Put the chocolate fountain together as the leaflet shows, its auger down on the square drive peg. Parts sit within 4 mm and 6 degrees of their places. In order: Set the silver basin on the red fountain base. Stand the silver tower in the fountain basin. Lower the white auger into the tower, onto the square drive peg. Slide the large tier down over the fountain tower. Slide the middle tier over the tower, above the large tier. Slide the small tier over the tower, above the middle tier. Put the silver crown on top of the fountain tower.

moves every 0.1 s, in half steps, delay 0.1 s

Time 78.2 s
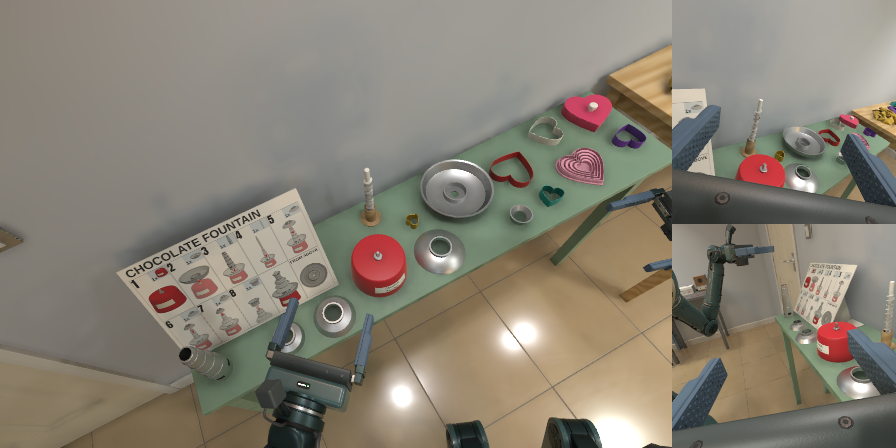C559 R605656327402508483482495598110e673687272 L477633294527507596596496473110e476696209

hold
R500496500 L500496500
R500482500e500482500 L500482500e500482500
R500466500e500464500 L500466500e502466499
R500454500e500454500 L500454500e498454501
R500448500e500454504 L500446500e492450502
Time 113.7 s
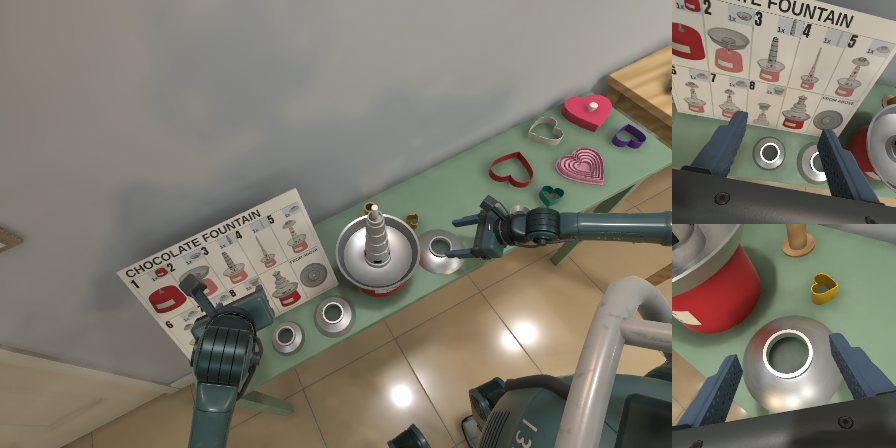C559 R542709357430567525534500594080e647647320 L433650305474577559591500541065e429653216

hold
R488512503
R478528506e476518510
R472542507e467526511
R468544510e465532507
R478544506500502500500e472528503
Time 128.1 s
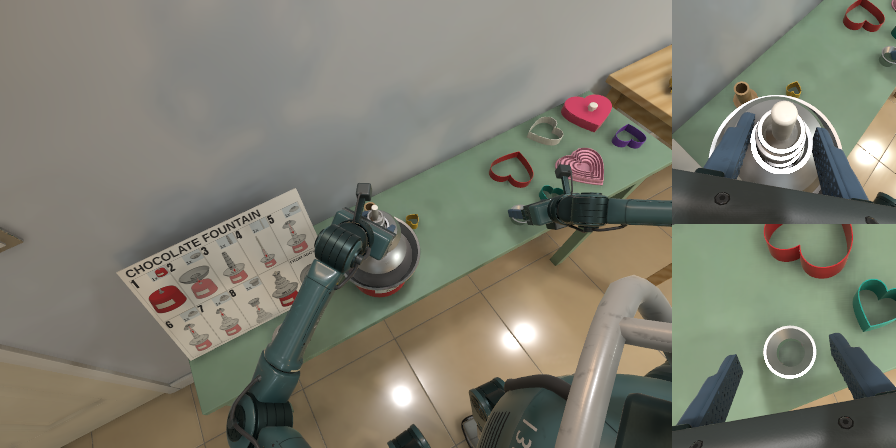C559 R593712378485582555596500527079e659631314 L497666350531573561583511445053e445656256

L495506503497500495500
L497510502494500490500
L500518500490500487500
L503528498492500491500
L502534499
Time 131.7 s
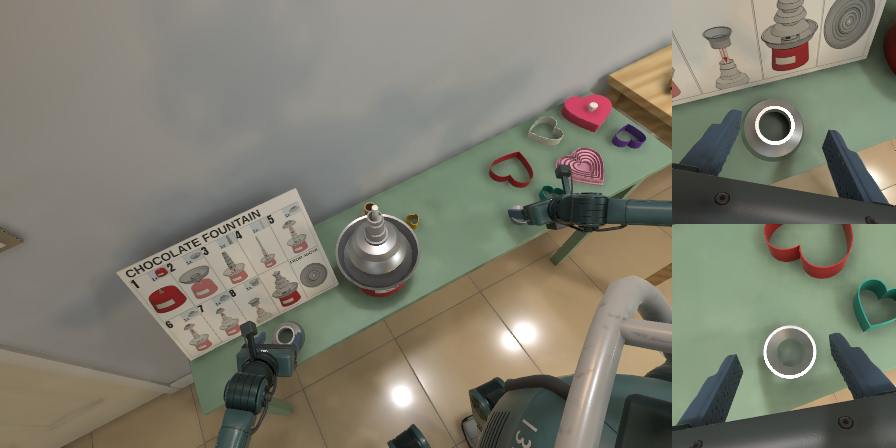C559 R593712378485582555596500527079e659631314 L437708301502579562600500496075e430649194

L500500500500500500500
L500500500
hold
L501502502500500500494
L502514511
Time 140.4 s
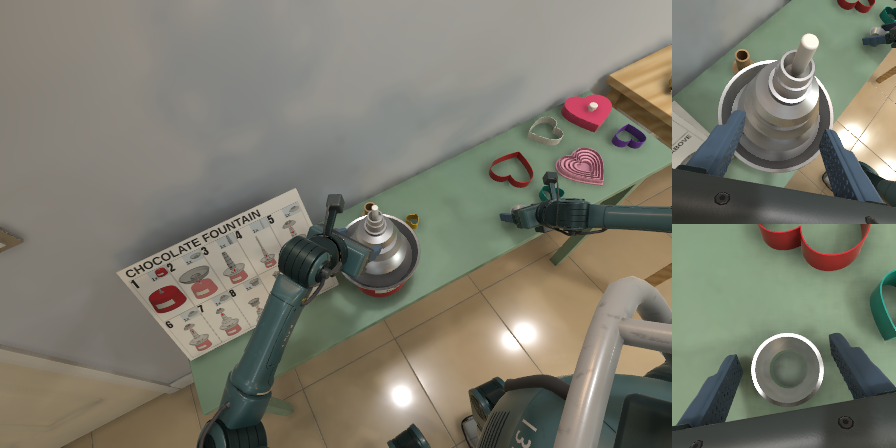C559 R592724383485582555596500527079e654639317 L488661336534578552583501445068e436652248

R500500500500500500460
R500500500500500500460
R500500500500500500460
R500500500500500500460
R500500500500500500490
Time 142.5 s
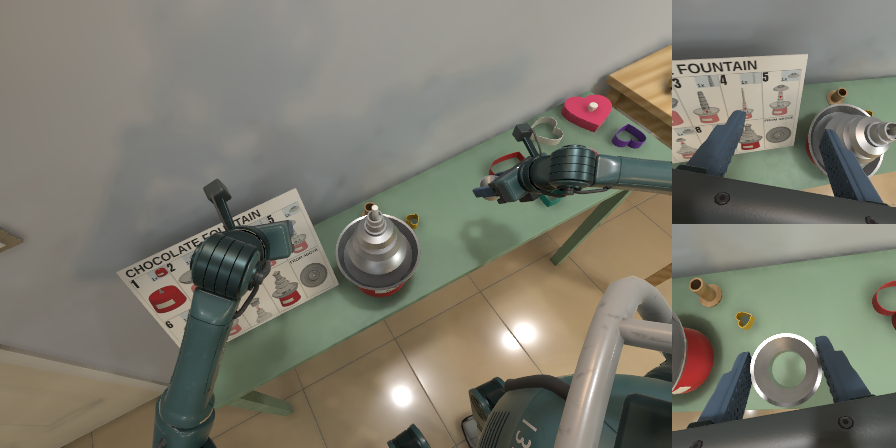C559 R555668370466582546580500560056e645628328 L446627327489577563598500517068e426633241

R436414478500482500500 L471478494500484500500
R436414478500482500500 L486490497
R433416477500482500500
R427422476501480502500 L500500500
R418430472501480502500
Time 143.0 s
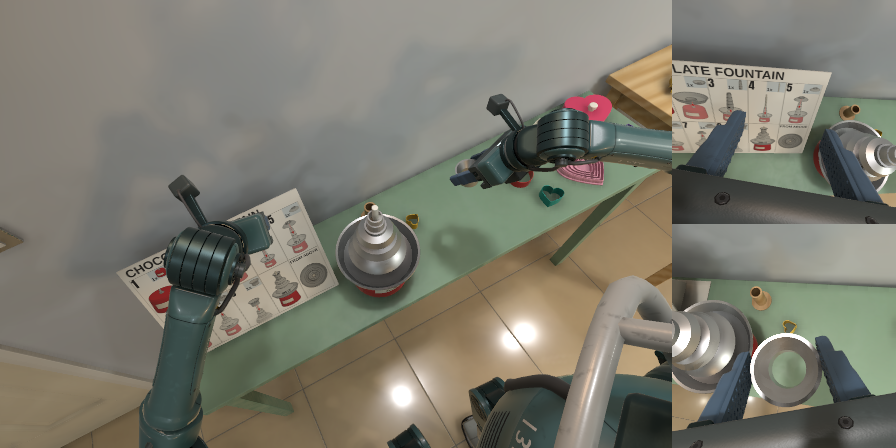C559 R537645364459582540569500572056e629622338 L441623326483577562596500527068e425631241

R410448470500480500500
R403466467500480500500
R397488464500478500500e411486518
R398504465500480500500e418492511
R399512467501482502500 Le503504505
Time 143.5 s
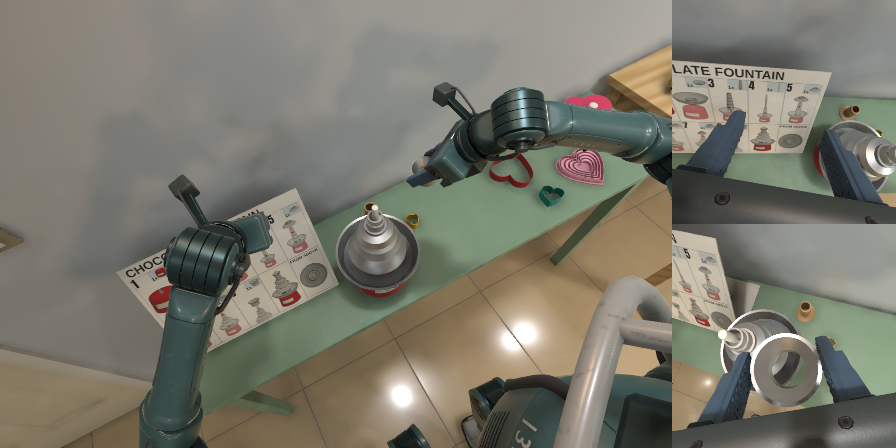C559 R512636355452582531554500584056e605618344 L441623326483577562596500527068e425631241

R406522467499484503500
R429542475498488501500
R454556485500492500500
R481554495
R495544499501498502500
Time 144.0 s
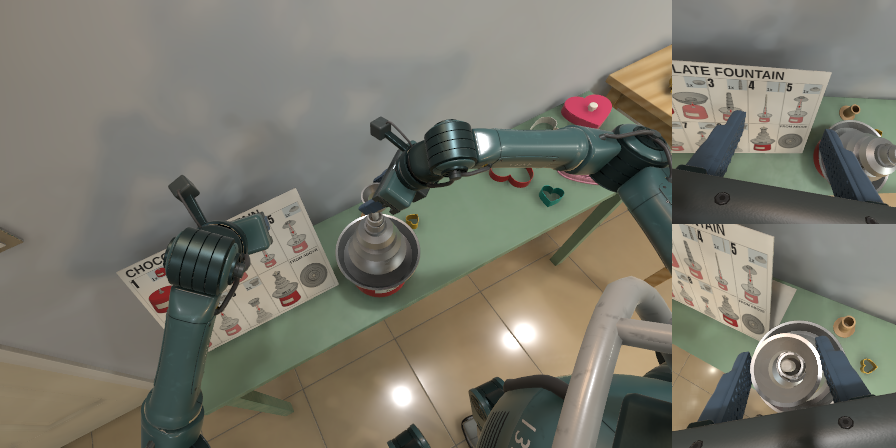C559 R493645349449582525544500590056e592623344 L441623326483577562596500527068e426631242

R500524500
hold
hold
R501506497510500494504
R501512497518500491500
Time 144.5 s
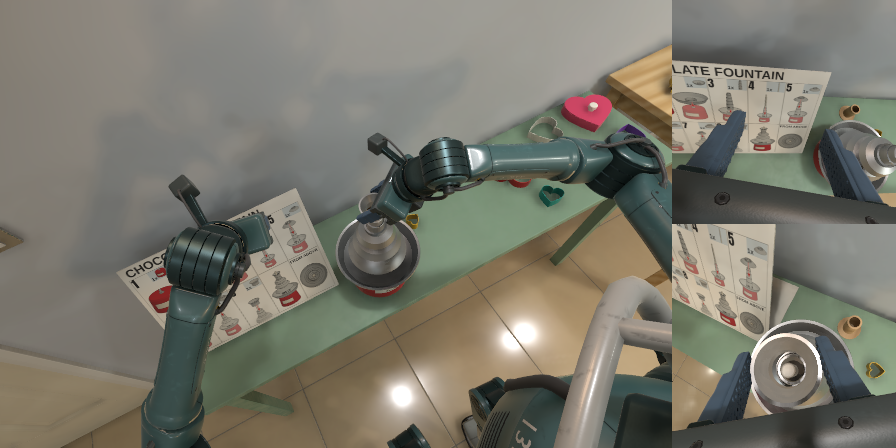C559 R492650349448582525543499590056e592624343 L441623326483577562596500527068e426631242

R498516497515500494500
R499516498
R501514502
R503508505
R504506507498500501500
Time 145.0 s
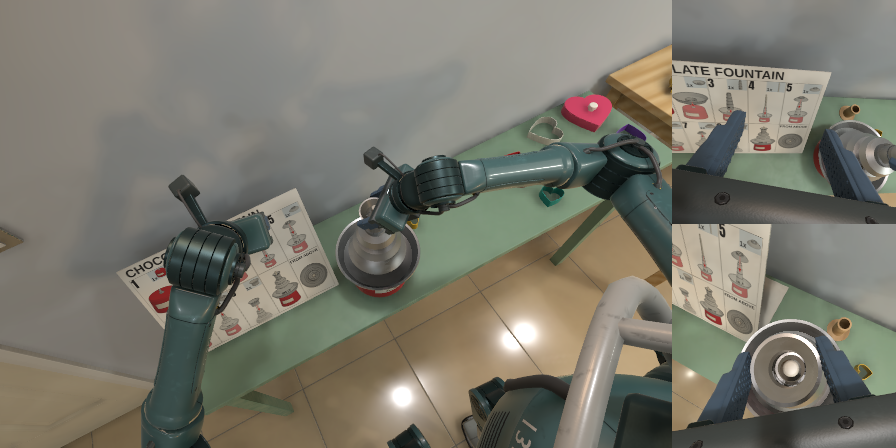C559 R492654348452581532543490590056e591625343 L441623326483577562596500527068e426631242

R504506507496500500500
R502512503489500504500
R500518500484500507500
R500518500
R499512498497500502500
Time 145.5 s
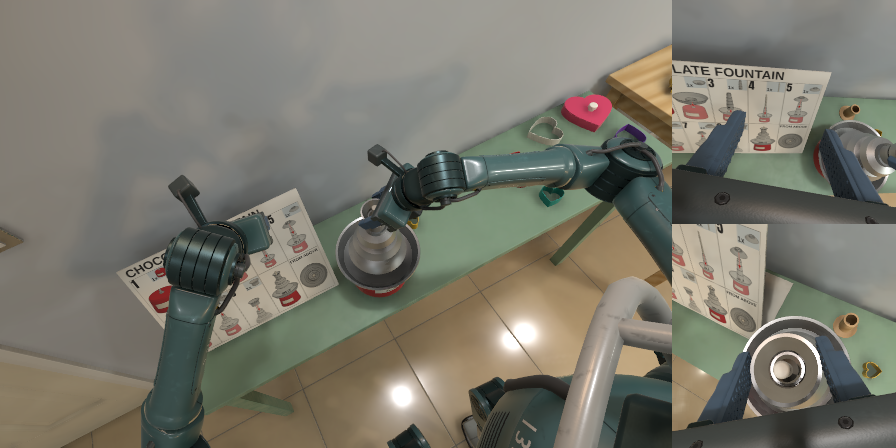C559 R493657349449582525543499590056e594628343 L441623326483577562596500527068e426631242

R499508498
hold
hold
R500506500499500498522
R500504500
R498500501
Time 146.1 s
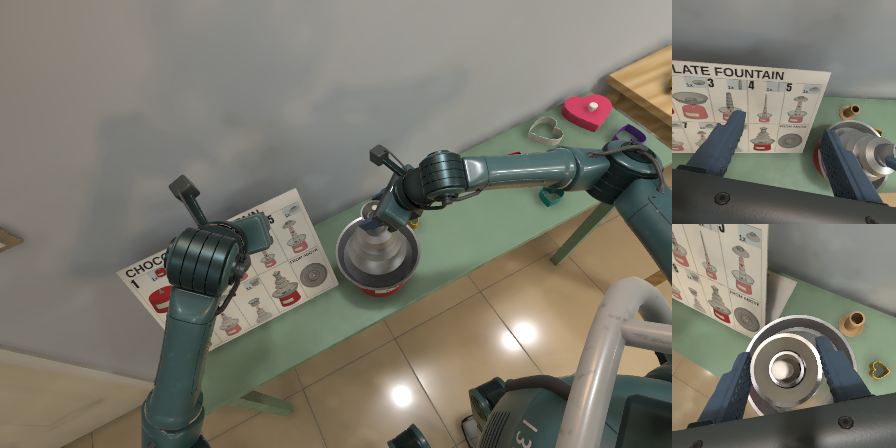C559 R493658349448582524543500590064e594629343 L441623326483577562596500527068e426632242

R502494499
R514490492
R530490484
R549486478
R561482470
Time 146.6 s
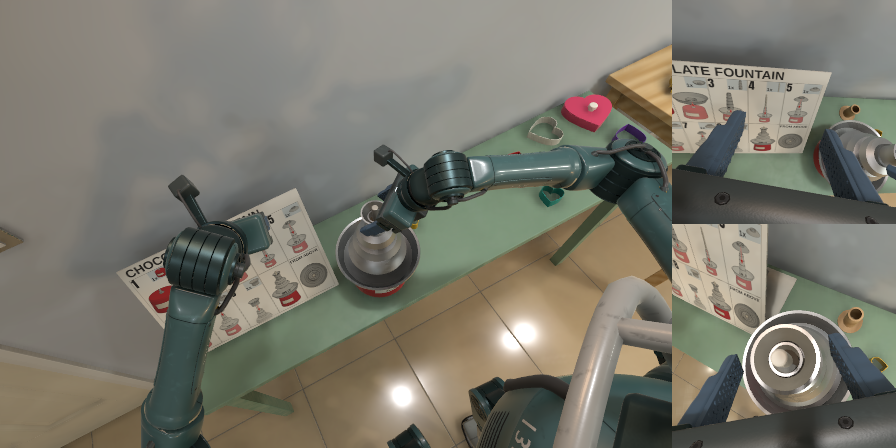C559 R497656347448582525543500590078e599628343 L441623326483577562596500527068e426631242

R568478466
R567476467
R565474468
R561474470
R548480476e545482494
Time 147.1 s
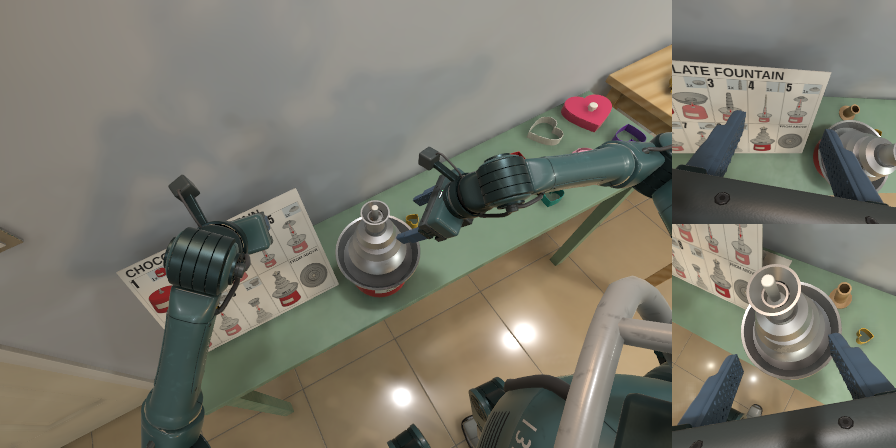C559 R515649339448582525543500590078e614625342 L441623326483577562596500527068e426631242

R535486484
R516492493
hold
hold
hold
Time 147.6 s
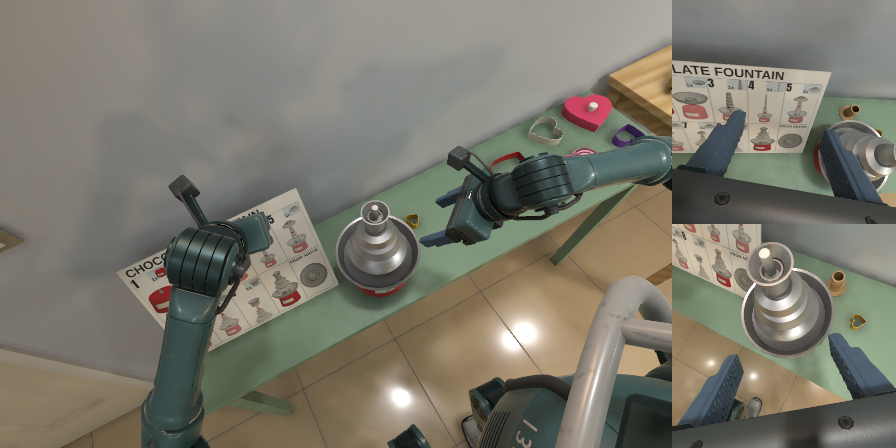C559 R521647336448582524543500590078e618623341 L441623326483577562596500527068e426631241

hold
hold
hold
hold
hold
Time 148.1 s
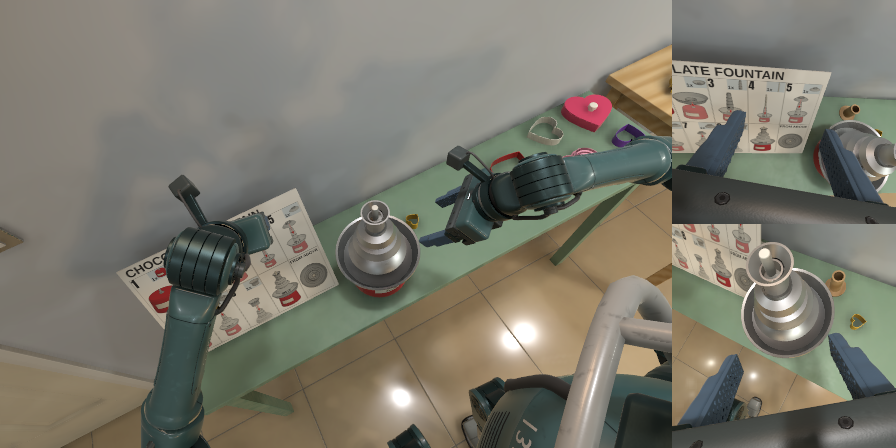C559 R521647336448582524543500590078e618623342 L441623326483577562596500527068e426631241

hold
hold
hold
hold
hold
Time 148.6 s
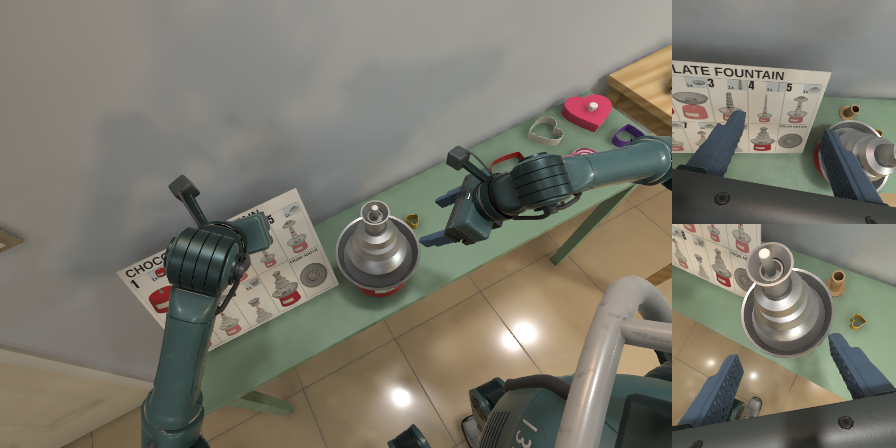C559 R521647336448582524543500590078e618623342 L441623326483577562596500527068e426631241

done
